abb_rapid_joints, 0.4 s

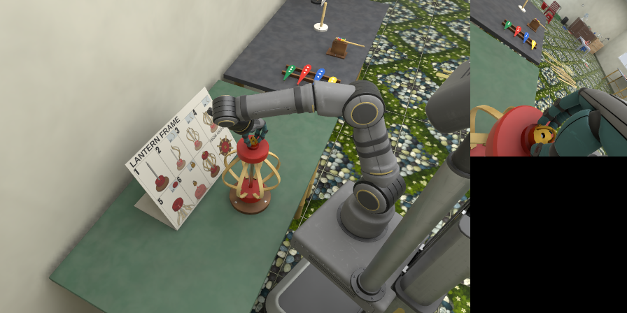R joints 1 21 41 90 -38 103 138, 413 117 302, 0 0 -100, -10 -100 0, 20, tips 10 22 104, 20 55 105, 5 55 105. Torso joints 583. Base. Camera -57 639 1066, 46 -44 -77, -69 -72 0
MoveAbsJ [0.8,20.7,41.2,89.7,-38.5,103.0,138.4], vmax, fine, tool0;
g_MoveTo 20.0;
Set_thumb [10.3,22.3,104.3];
Set_index [20.1,54.5,105.0];
Set_middle [4.9,55.2,105.2];
Set_torso [582.8];
Set_base [0.0,0.0,0.0];

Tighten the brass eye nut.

MoveAbsJ [0.9,20.3,41.3,90.0,-38.7,102.5,137.0], vmax, fine, tool0;
g_MoveTo 22.3;
Set_thumb [10.4,21.3,104.3];
Set_index [20.1,55.5,105.0];
Set_middle [4.9,57.0,105.5];
